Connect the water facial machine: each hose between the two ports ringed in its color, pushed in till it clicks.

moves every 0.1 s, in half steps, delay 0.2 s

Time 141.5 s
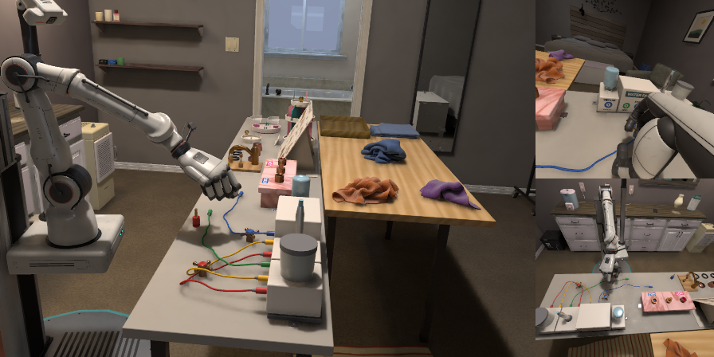C519 R470638596525593526587491451015t524541654i524592656m509562605r486557594l470555584e328543589

R482512520502476504500
R480514522503474506500
R479514525503472506500
R477518527503470506500
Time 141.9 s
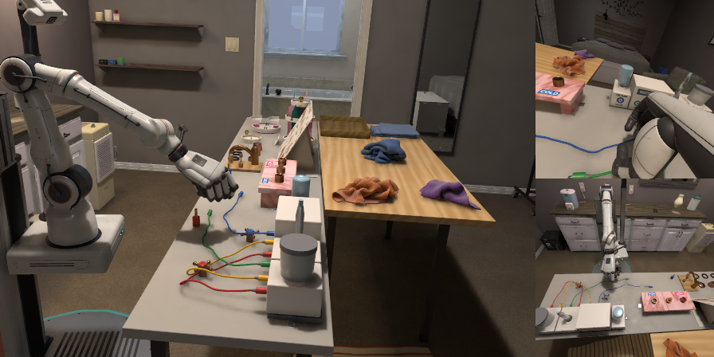C519 R466640600517594530594493467015t524541654i524592656m509562605r486557594l470555584e327543591

R473520529503466506500
R473520531503464506500
R475518529505466505500
R479514525505474505500
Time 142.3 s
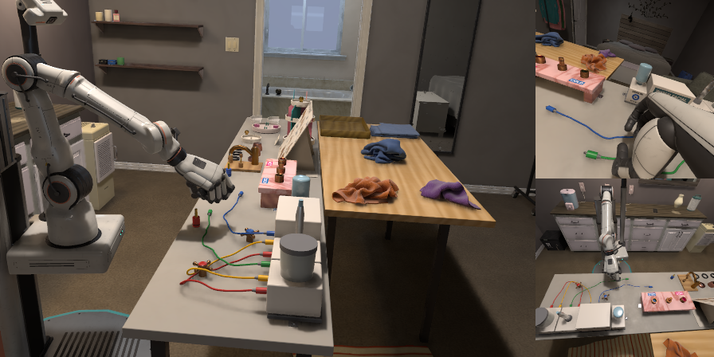C519 R460644606506594533599497490015t524541654i524592656m509562605r486557594l470555584e330542592

R484510518502480504500
R491504511502488502500
hold
R498500500
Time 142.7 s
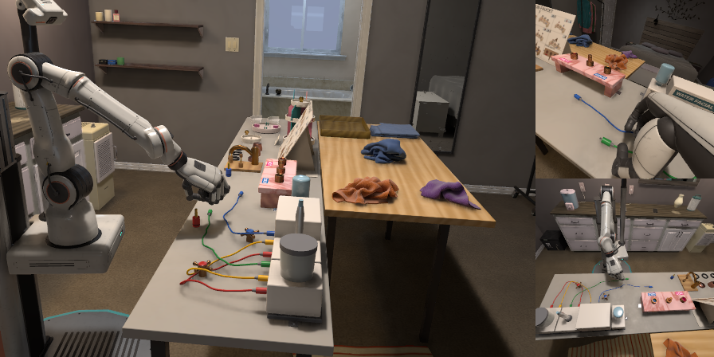C519 R456647611498594535600499508015t524541654i524592656m509562605r486557594l470555584e333542592

hold
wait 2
R500500500
R500502500
hold
